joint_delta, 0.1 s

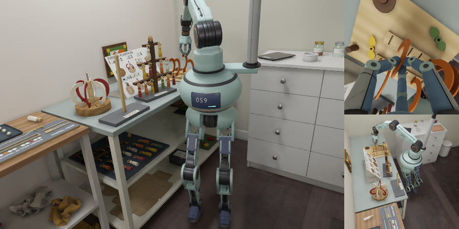R joints 157 62 66 7 50 125, -648 -273 920, -13 -11 -99, 29 95 -14, 1, tips 0 -11 146, 6 4 146, -5 4 146. Torso joints 288. Base. Camera 1241 202 1283, -87 -28 -40, -28 96 -7

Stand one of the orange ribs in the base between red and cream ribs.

R501490497499513501509t500517490i481488485m519487486 B500500500
